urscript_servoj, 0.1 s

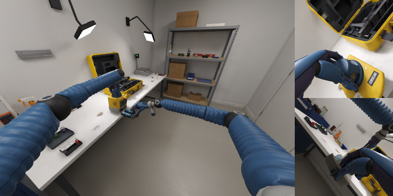R joints 66 53 -74 98 108 -25 -40, 793 -180 68, 28 40 -87, 43 76 49, 22, tips 14 22 144, 23 61 143, 7 57 142, -10 36 57. L joints 91 1 -85 44 50 -83 77, 1016 -41 188, 1 0 -100, -85 -53 -1, 84, tips 15 3 145, 23 -96 143, 5 -96 142, -11 -89 138. Torso joints 353. Camera 103 -35 625, 82 -29 -49, -33 -94 1
servoj([1.1486, 0.9337, -1.2874, 1.7171, 1.8772, -0.4374, -0.7038]) # right
rq_move(207) # right
set_thumb([0.014, 0.022, 0.144]) # right
set_index([0.023, 0.061, 0.143]) # right
set_middle([0.007, 0.057, 0.142]) # right
set_ring([-0.010, 0.036, 0.057]) # right
servoj([1.5962, 0.0191, -1.4824, 0.7666, 0.8642, -1.4426, 1.3372]) # left
rq_move(72) # left
set_thumb([0.015, 0.003, 0.145]) # left
set_index([0.023, -0.096, 0.143]) # left
set_middle([0.005, -0.096, 0.142]) # left
set_ring([-0.011, -0.089, 0.138]) # left
set_torso([0.353])

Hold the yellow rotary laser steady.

servoj([1.0717, 0.8522, -1.1301, 1.5260, 2.0829, -0.6418, -1.0355]) # right
rq_move(239) # right
set_thumb([0.019, 0.058, 0.142]) # right
set_index([0.020, 0.043, 0.135]) # right
set_middle([0.006, 0.045, 0.136]) # right
servoj([1.5955, 0.0146, -1.4783, 0.7520, 0.8711, -1.4427, 1.3297]) # left
rq_move(104) # left
set_thumb([0.018, -0.026, 0.148]) # left
set_index([0.021, -0.074, 0.142]) # left
set_middle([0.005, -0.083, 0.141]) # left
